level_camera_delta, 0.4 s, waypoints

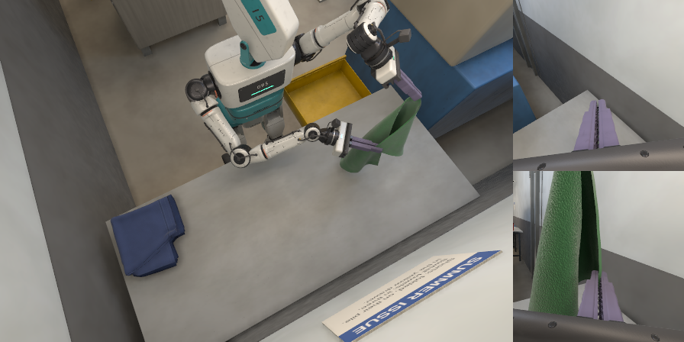R 441 1004 441, 97 7 -24, -24 0 -97, 3. L 468 753 508, 77 55 -33, -22 -26 -94, 3. Base. Camera 2154, -2 94 33, 100 2 0

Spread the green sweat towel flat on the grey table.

R484494494501498502497 L497499496501514496497
